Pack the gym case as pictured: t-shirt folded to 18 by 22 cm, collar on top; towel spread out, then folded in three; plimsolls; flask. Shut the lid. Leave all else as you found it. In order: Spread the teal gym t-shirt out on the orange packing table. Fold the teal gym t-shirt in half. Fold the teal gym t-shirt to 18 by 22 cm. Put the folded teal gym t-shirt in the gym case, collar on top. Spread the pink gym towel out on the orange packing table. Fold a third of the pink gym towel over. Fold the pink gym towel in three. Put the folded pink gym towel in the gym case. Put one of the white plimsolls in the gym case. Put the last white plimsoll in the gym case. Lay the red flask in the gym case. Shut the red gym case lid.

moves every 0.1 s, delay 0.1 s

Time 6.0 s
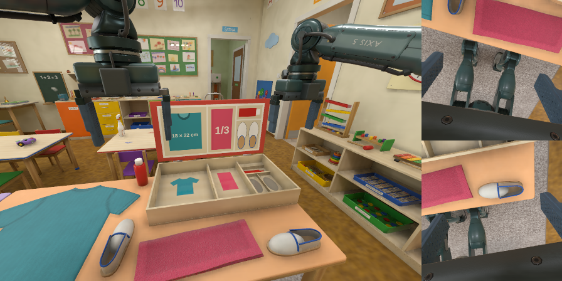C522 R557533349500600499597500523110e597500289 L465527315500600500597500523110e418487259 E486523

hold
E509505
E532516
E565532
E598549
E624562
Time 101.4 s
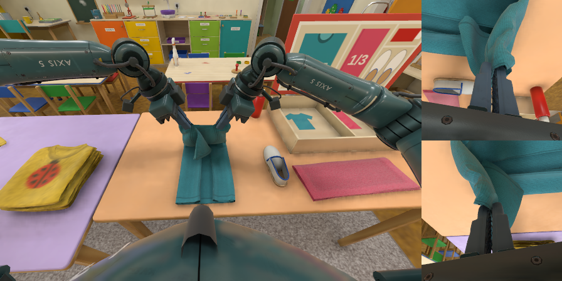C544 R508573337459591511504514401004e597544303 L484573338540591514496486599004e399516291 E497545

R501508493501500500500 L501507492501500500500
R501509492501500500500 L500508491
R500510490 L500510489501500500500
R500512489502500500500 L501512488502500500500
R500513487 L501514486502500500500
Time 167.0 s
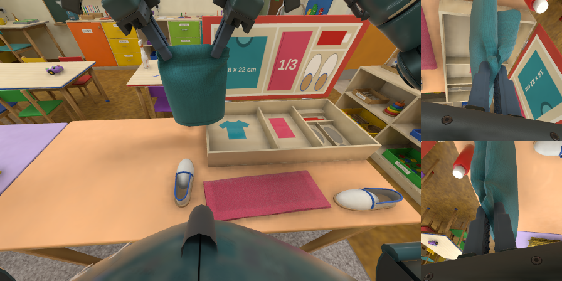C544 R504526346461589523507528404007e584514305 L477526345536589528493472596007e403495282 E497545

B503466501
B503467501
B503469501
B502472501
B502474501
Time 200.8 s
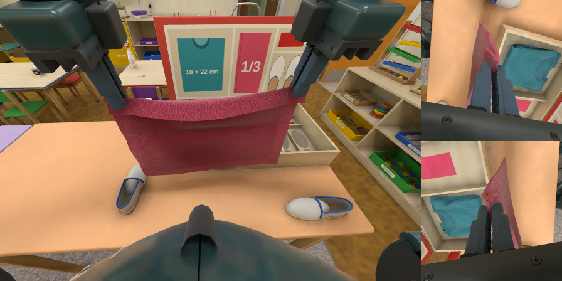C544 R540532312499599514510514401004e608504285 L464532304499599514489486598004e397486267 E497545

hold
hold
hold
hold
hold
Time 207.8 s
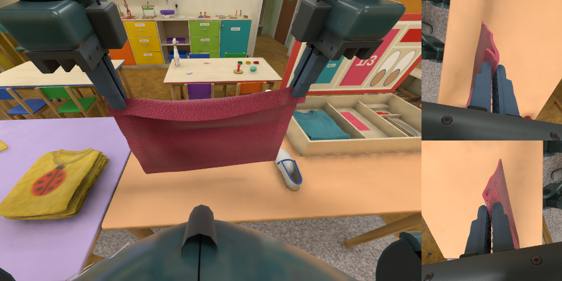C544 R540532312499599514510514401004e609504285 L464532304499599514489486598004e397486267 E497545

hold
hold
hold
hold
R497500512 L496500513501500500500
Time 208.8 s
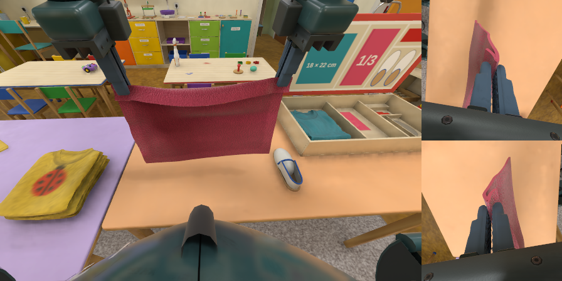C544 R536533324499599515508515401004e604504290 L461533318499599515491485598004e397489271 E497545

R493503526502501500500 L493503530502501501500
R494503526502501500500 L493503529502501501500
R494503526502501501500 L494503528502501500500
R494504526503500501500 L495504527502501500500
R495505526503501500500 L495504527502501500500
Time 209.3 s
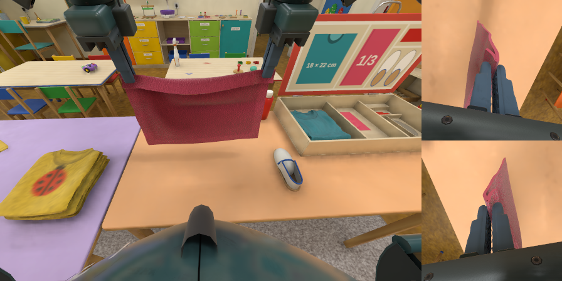C544 R533534338499598518507518402004e597505295 L457534333499598518492482598004e400491276 E497545

R496505525e488498506 L495505527502501500500
R496505525502501500500 L496505527503501500500
R497505525 L497506526503501500500
R497507525502500501500 L497507526e509503510
R497510526503500500500 L497510527502500500500e510503510
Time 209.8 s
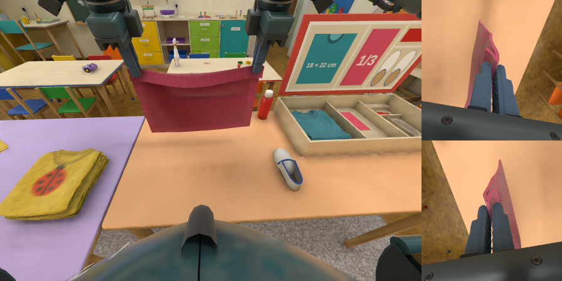C544 R531537352499598520506520402004e591506299 L455537348499598521494479598004e404495282 E497545

R498513527 L498512528503500500500
R499515528502500500500 L499515528503500500500
R499517528503500501500 L499517528503500501500
R499519526 L499518526
R499520522503500500500 L499519522503500500500
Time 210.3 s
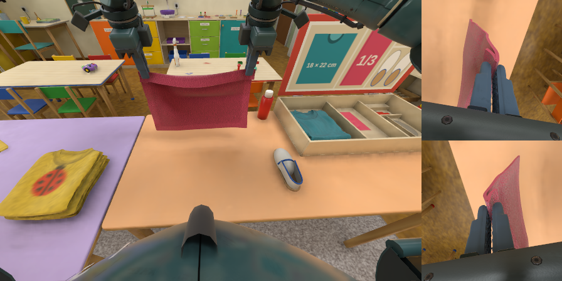C544 R530545367498597524506524403004e585510303 L454545363498597524494476597004e409498289 E497545

R499519518503500500500 L499519518
R499517511 L499518511503500500500
R500516505502501500500 L500516504
R500514498 L500514498
R501514493 L501514494
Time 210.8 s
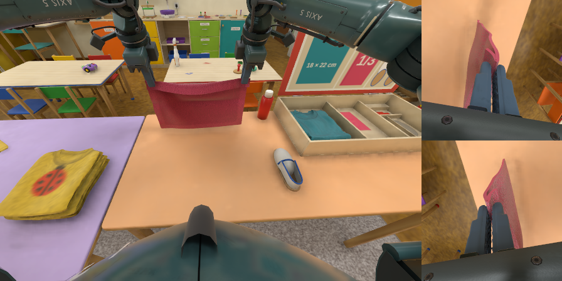C544 R529555374499596527505527404004e583515306 L454555369498596527494473596004e411504293 E497545

R501514490 L501514491
R501514489 L500514488
R501514486498500500500 L500514486499500500500
R501514484497500500500 L501514484498500500500
R501515481497500500500 L502515481497501500500
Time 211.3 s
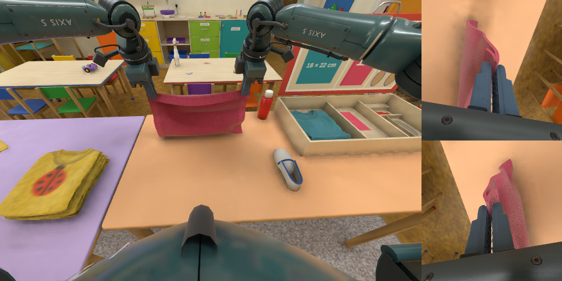C544 R530563367499597526505526404004e588518305 L454563363498596526494474596004e407505292 E497545

R501515480498500500500 L501515479497500500500e491500494
R501515479498500500500 L501515478498500500500e491500494
R501515478497500500500 L501514478498500500500e491500494
R501515478497500500500 L501515479497500499500e492502495
R501516479497500500500 L501516479497500499500
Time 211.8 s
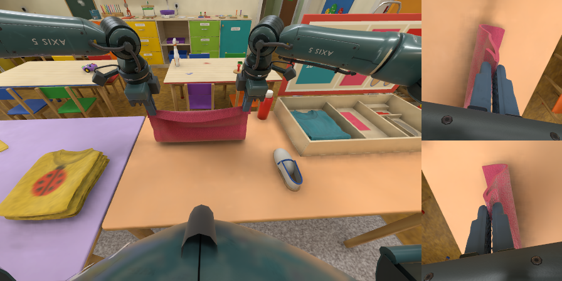C544 R530571356499598521505521402004e594521303 L455571352498598522494478597004e402506289 E497545

R501517479497500500500 L501517478496500500500
R501516479496500500500 L501516478496500500500
R501516479496500500500 L501516479496500500500
R501516478496500500500 L501516479496500500500
R502516479496500500500e505501497 L501516480496500500500
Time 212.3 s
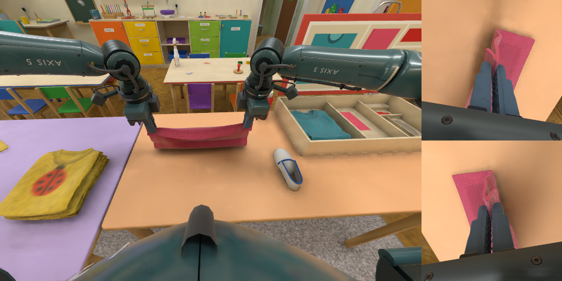C544 R531580345499599516505516401004e598524301 L455580340499599516494484599004e398508287 E497545

R501516480496500500500e504503498 L501516480496500500500
R501515481496500500500 L501515481496500499500
R502515481496500499500 L501515481496500499500
R501515482496500499500 L501515482496500500500
R501514483495500500500 L501514483496500500500
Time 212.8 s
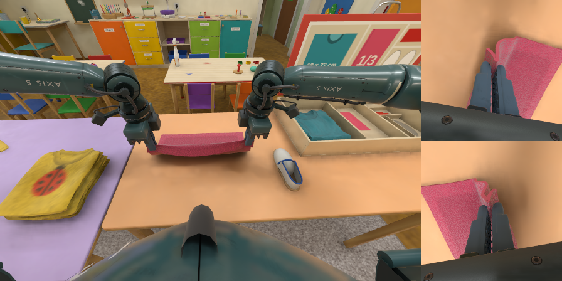C544 R532589334500600509506509401004e601527300 L456589330500600509494491599004e396511286 E497545

R501514484495500500500 L501514484496500500500
R501515484496500500500 L501515484496500500500
R501514485497500500500 L501514485496500500500e500502501
R501513485496500500500 L501513485496500499500
R500512486496500500500 L501511486496500499500
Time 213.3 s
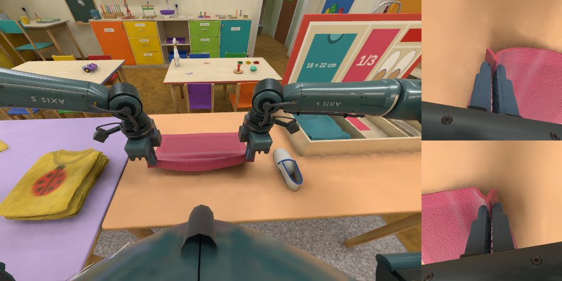C544 R532596325500600502506502400004e603531299 L456596321500600502494498600004e395513287 E497545

R500511487496500500500 L500511487496500500500
R501510488497500499500 L501510488497500500500
R501510489497500499500 L501510489497500500500
R500508490497500500500 L501508490497500500500
R500507491497500500500 L501507491497500500500
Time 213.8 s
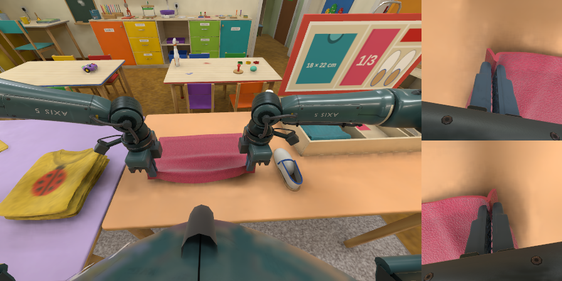C544 R532602319500600496506496400004e603534299 L457602315500600497494503600004e395516287 E497545

R501507492497500500500 L500507492497500500500
R501506492497500500500 L500506493497500500500
R501505493497500500500 L500505493497500499500
R500505494 L501505493
R500503496
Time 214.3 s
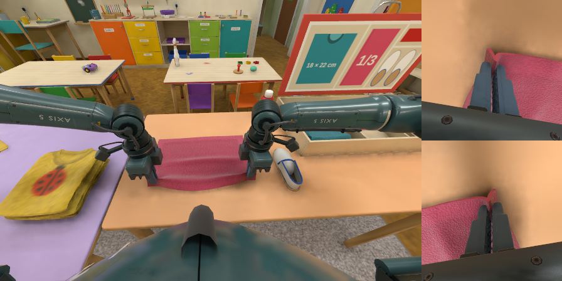C544 R533605315500600492506492400004e604536299 L457605310501600492494508599004e394518288 E497545

R500501499499500500500 L500501499499500500500
R500500500
hold
hold
R500502500501500500500e500498500 L500502499501501500500
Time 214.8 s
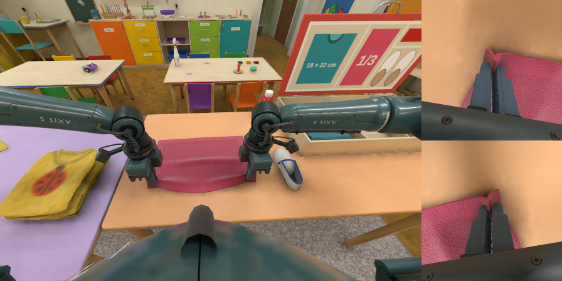C544 R533606314500600491506491401004e604536299 L457606310501600491494509599004e394518288 E497545

R500505499502500500500e500499500 L500505499502501501500
R500505499503500500500e500499500 L500505499503500501500
R500505499503500500500 L500505499503500500500
R500504499503500500500 L500504499503500500500
R500503498503500500510 L500503498503500500510
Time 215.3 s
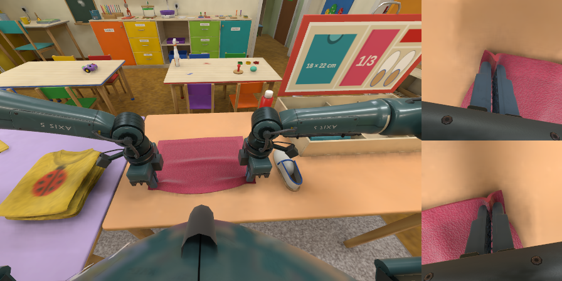C544 R533608314500600496506496400004e604536299 L457608309500600496495504600004e394519288 E497545

R501501498502500500505 L500501498502500500505
R501501497501500500505 L499501497500500500508
R500501497 L500500497
R500501496500500500513 L500500496500500500514
R500501496 L500500496
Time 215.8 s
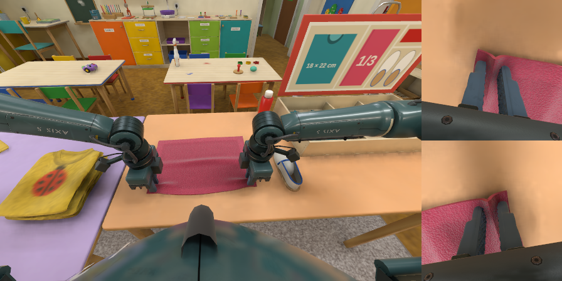C544 R533609312500600499506499400020e605536298 L457609308500600498495502600020e394519288 E497545

R500501495500500500508 L500501495500500500508
R500500495 L500501495
R501500495499500500508 L500500495500500500508
R501501495 L500500495
R500501496500500500507 L500500496500500500507
